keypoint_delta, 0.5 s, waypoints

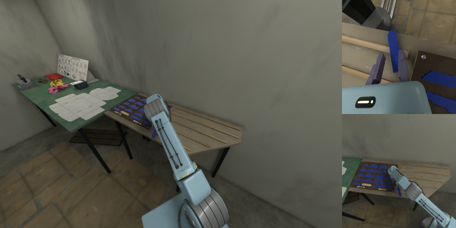R -126 578 589, -10 71 -70, -99 0 15, 31. Head -26 38. Camera 620, 0 62 79, 100 0 0

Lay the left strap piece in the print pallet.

R500516499501503501501503501
